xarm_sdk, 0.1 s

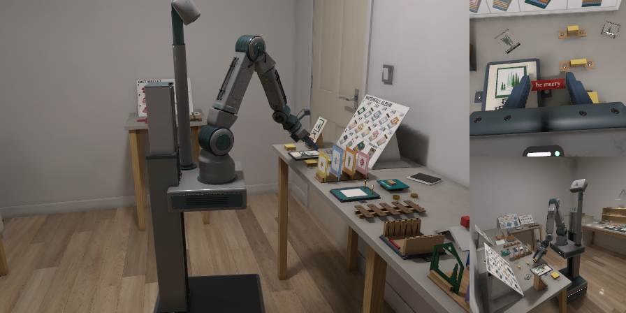R 507 250 73, 69 10 -72, 14 -99 0, 55. Base. Camera 89 -1500 564, 3 96 -29, 100 -4 -3
arm.set_servo_cartesian([507.0, 249.5, 72.9, 180.0, -43.9, 8.0])
arm.set_gripper_position(427)
base.move(0.0, 0.0, 0.0)

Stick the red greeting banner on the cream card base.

arm.set_servo_cartesian([471.7, 285.6, 61.3, 180.0, -43.7, 8.1])
arm.set_gripper_position(397)
